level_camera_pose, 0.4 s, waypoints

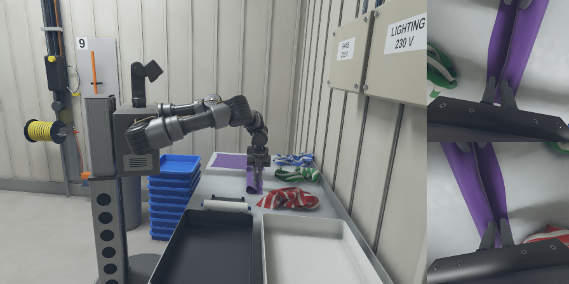R 224 508 1248, 0 100 0, 99 0 -15, 13. L 240 507 1386, 0 100 0, -99 0 14, 13. Base. Camera 558, 0 25 97, 100 -1 0
R556627562500600500599500485013 L560627597500600500401500514013 B500500500

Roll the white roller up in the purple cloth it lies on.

L561627596500600500401500515013
